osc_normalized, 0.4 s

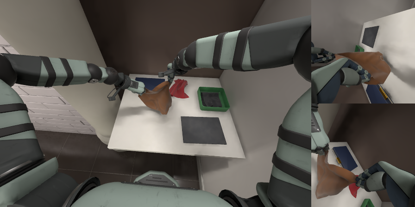R 558 -32 269, 0 0 -100, 97 24 0, 0, tips 12 34 105, 20 40 105, 5 41 105, -8 36 47. L 539 122 179, 43 -3 -90, 6 100 0, 0, tips 13 -37 105, 20 -40 105, 6 -39 106, -8 -36 47. Base. Head 5 54. Camera 128 7 670, 58 5 -81, 8 -100 0

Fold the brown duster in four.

[0.000, 0.000, 0.000, 0.000, 0.000, 0.000, 1.00, 0.000, 0.000, 0.000, 0.000, 0.000, 0.000, 0.000, 0.000, 0.000, 0.000, 0.000, 0.000, 0.032, 0.080, 0.180, 0.015, 0.197, -0.039, 1.00, 0.000, 0.000, 0.000, 0.000, 0.000, 0.000, 0.000, 0.000, 0.000, 0.000, 0.000, 0.000, 0.000, 0.000, 0.000, 0.000, 0.000]
